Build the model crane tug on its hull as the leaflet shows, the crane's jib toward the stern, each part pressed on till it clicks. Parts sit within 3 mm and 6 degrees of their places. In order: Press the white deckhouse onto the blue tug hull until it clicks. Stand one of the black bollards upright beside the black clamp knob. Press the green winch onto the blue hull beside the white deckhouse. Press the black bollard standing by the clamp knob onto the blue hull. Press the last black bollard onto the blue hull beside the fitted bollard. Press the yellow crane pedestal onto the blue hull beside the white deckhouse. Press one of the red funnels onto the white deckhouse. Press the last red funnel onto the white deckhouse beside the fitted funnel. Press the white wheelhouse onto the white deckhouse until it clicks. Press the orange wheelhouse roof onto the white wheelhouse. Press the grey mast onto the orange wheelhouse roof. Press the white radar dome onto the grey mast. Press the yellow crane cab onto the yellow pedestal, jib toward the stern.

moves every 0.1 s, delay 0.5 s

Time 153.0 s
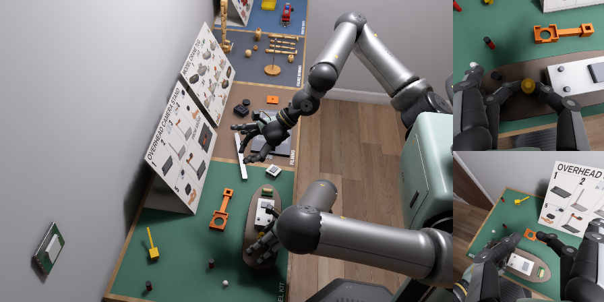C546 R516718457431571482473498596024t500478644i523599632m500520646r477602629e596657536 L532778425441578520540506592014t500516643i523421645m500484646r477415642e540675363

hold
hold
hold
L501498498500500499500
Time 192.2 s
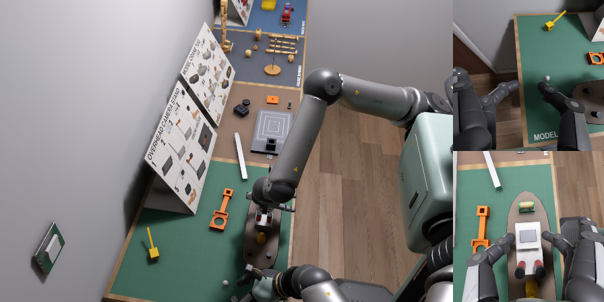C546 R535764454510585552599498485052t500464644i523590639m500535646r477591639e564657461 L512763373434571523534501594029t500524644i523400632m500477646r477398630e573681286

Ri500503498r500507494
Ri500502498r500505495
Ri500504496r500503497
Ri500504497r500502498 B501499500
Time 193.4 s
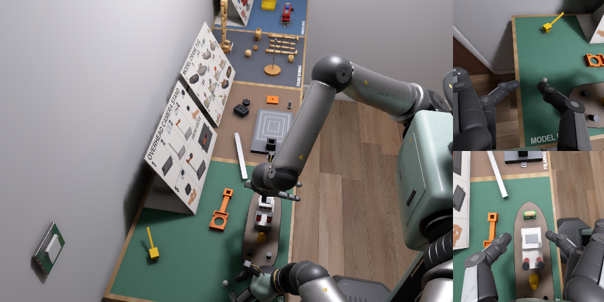C546 R530756464510585553599498485058t500461645i523603629m500537646r477602629e564649468 L507763383433571523533501594029t500524644i523400632m500477646r477398630e568681294

hold
hold
hold
hold
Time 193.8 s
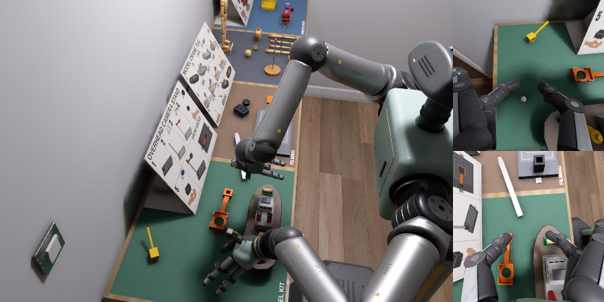C546 R521757483510585552599497485058t500461645i523603629m500537646r477602629e555649487 L498763402434571522533502594029t500524644i523400632m500477646r477398630e560681313

hold
hold
hold
hold
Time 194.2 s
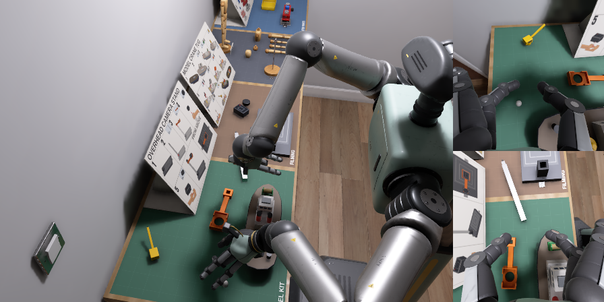C546 R521756483510585552599498485058t500461645i523603629m500537646r477602629e554648489 L498762401433571523533501594029t500524644i523400632m500477646r477398630e559681315

hold
hold
R501496505499506500500t500498500m500502500
R502493510498512501500t500495500m500506500
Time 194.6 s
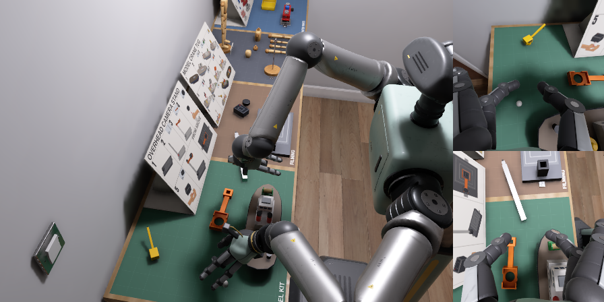C546 R520757484510585552599498485058t500461645i523603629m500537646r477602629e554649489 L497763402434571523533501594029t500524644i523400632m500477646r477398630e559681315

R502495520496518502500t500493500m500508500
R503498529495522502500e499499532
R503501540495526502500e500501540
R504503547496528503500
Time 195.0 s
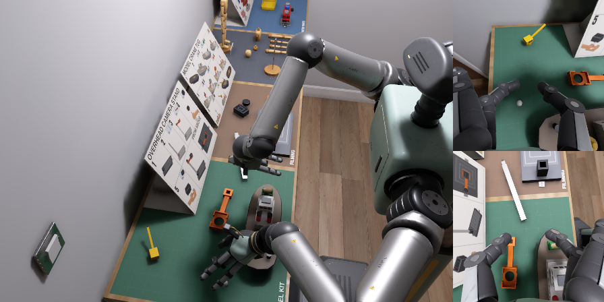C546 R521756484512585552598498482058t500461645i523603629m500537646r477602629e554649490 L498763402433571523533501594029t500524644i523400632m500477646r477398630e559681315

R505507551496529504500
R506509554496530505500t500499500
R507510556496530505500
R508511556497529505500e518511554
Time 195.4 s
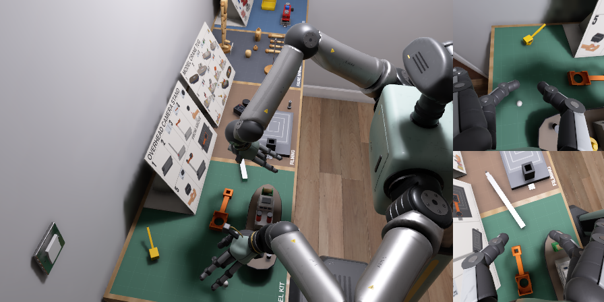C546 R522755498526589538585498447072t500455645i523603629m500544646r477602629e554648504 L498763402433571523533501594029t500524644i523400632m500477646r477398630e559681315

R508511555498529505500e521511549
R509511556498529506500e524513548
R510513556499529506500e527517547
R510513556500530506500e529520544
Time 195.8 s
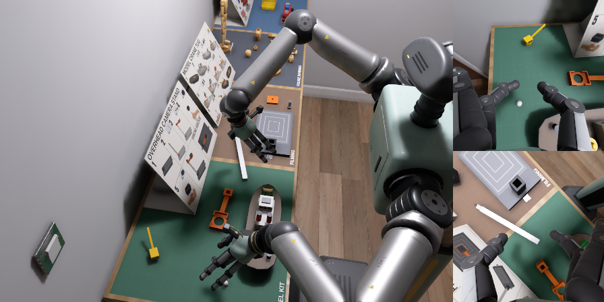C546 R524759518532592522558499418073t500454645i523603629m500545646r477602629e558652531 L498763402433571523533501594029t500524644i523400632m500477646r477398630e559681315

R511513555500530506500e531524542
R513512554501529506500e532525538
R514512553502529505500
R514512552502529505500
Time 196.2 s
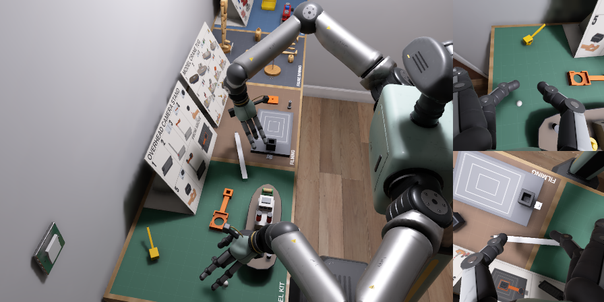C546 R527765541530595505517500401073t500454645i523603629m500545646r477602629e568657553 L498763402433571523533501594029t500524644i523400632m500477646r477398630e559681315

R515511551503529505500e530522523
R516510551503529505500
R517511549503529504500
R517510548504529504500
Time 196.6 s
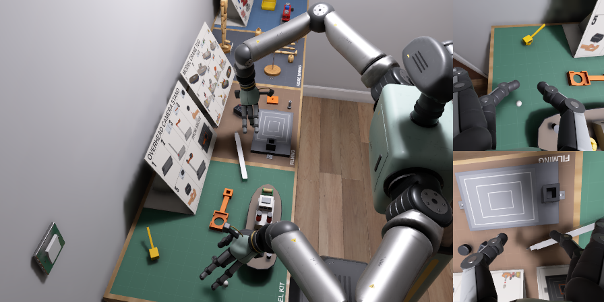C546 R531771565521597494472500404073t500454645i523603629m500545646r477602629e583667570 L498763402433571523533501594029t500524644i523400632m500477646r477398630e559681315

R519509546505529503500
R519509545505530503500
R519509541504529503500
R519508538504527502500e513516505
